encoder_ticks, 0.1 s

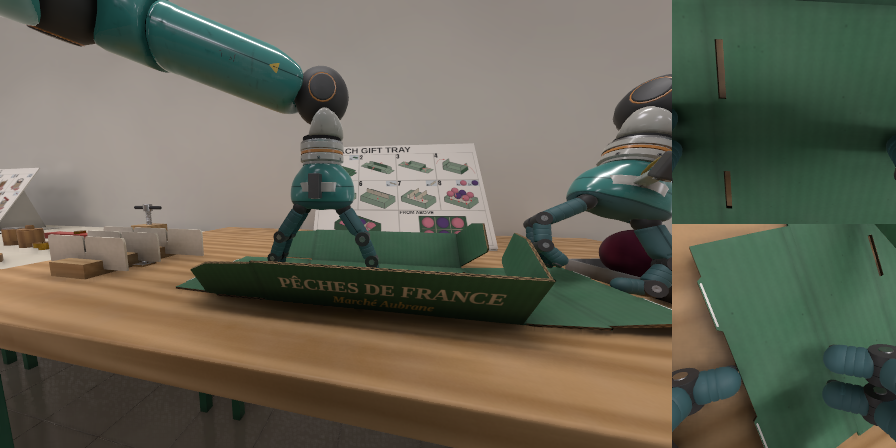R joints 111 80 -83 96 126 -76 -42, 497 -216 21, -23 40 -89, 28 90 34, 46, tips 0 -33 131, 12 30 131, -12 30 130. L joints 134 60 -101 109 -77 71 -17, 488 107 16, 1 0 -100, 1 -100 0, 126, tips 0 75 145, 12 -74 147, -12 -74 146. Torso joints 335. Base. Camera 177 19 118, 97 21 -12, 21 -98 0
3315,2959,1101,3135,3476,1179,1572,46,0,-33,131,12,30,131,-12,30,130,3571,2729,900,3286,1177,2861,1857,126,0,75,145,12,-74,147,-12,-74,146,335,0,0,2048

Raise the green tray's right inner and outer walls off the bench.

3327,2893,1096,3045,3518,1068,1424,41,0,-28,129,12,29,131,-12,30,131,3555,2724,890,3284,1165,2848,1857,117,0,70,147,12,-72,148,-12,-65,150,334,0,0,2048
